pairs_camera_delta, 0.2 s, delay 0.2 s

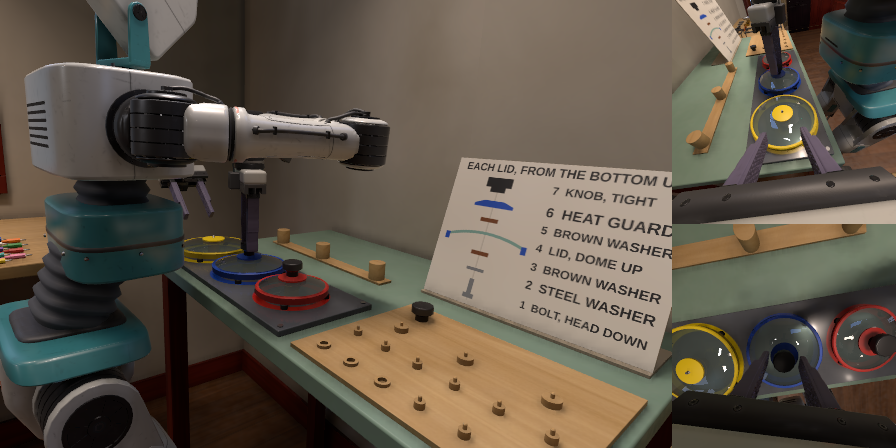R -195 42 956, -4 98 20, 36 20 -91, 54. L -382 -31 1175, 46 76 -45, -77 9 -63, 60. Base. Camera 308, 4 -98 -19

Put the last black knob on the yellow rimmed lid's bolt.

R: position x=+19 y=-22 z=-16 rotation rx=+0.2 ry=-4.9 rz=-1.0 | L: rotation rx=+0.1 ry=+0.0 rz=+0.2 | base forward=+0 left=+0 turn_left=+0.0
